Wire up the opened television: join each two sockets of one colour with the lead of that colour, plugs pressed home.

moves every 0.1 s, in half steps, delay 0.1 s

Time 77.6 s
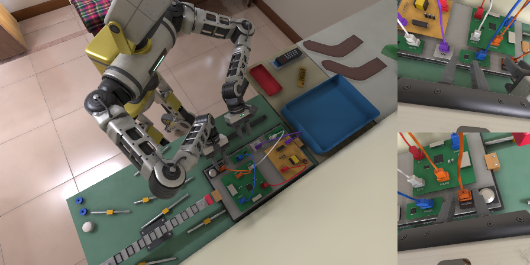C569 R529701290538567436414500449034e481630267 L555690318538568437414500449027e549649423

R467448555500486500500
R466440557500480500500
R470440552500478500500e504458509
R476452541500480500500e505452515
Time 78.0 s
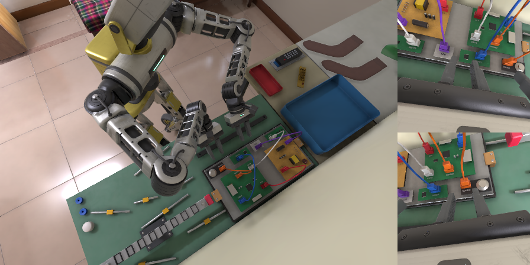C569 R523691300543567440419500441034e482626269 L555690318538568437414500449027e549649423

R483466529500486500500e506454517
R491484516e505470512
R498496503500498500500
hold
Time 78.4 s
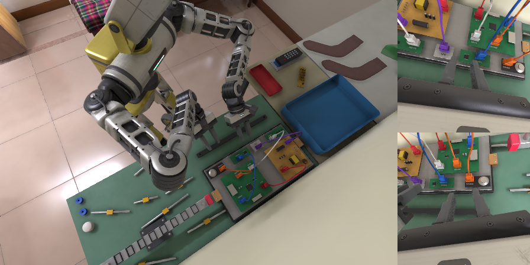C569 R519683307550567445426500433034e483617271 L555690318538568437414500449027e549649423

hold
R500500500
hold
hold
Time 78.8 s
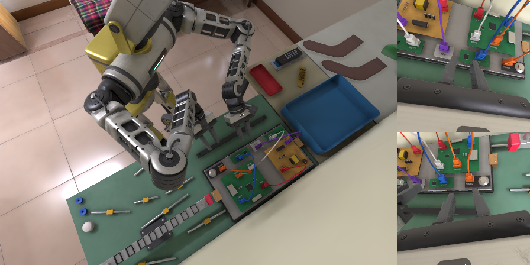C569 R519683307550567445426500433034e483617271 L555690318538568437414500449027e549649423

hold
hold
hold
hold
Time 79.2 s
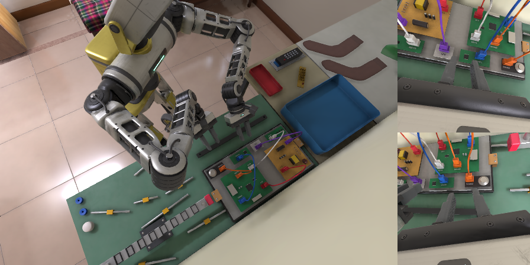C569 R519683307550567445426500433034e483617271 L555690318538568437414500449027e549649423

hold
hold
hold
hold
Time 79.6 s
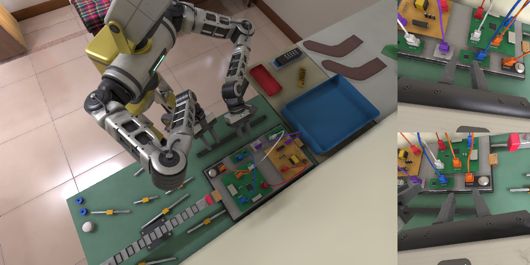C569 R519683307550567445426500433034e483617271 L555690318538568437414500449027e549649423

done
